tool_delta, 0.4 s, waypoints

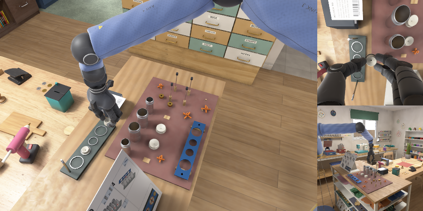R -201 738 528, 0 100 -1, 90 -1 -43, 20, tips 0 -21 176, 15 22 178, -15 22 177. Base. Camera 909, 2 77 63, 100 -2 0

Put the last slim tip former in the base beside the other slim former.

R450432559501500500486t500507497i500492498m500494498 B500500500
